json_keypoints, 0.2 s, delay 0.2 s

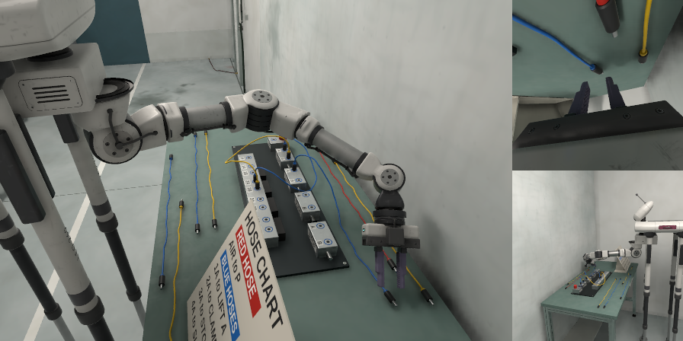R 780 -323 45, -24 -67 -70, 95 -32 -1, 30. Base. Camera 401 -722 648, 18 82 -55, 97 -23 -2
{"arm": {"points": [808.1, -242.7, 128.7, 755.7, -315.2, 44.8, 803.5, -331.6, 44.4]}, "base": [0.0, 0.0, 0.000]}

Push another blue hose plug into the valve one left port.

{"arm": {"points": [809.4, -244.5, 99.5, 756.9, -316.7, 15.4, 804.5, -333.3, 15.1]}, "base": [-0.1, -0.1, 0.000]}
